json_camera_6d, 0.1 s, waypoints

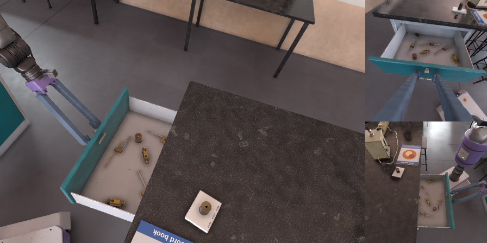R -398 44 1035, 38 67 64, -28 74 -61, 62. Camera 1703, 13 -59 -80
{"arm": {"position": [-0.398, 0.044, 1.035], "rotation": [0.880, -0.053, -0.471, -0.280, 0.743, -0.608], "gripper": 0.062}}

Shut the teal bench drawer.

{"arm": {"position": [-0.396, 0.045, 1.036], "rotation": [0.884, -0.050, -0.465, -0.275, 0.749, -0.603], "gripper": 0.062}}
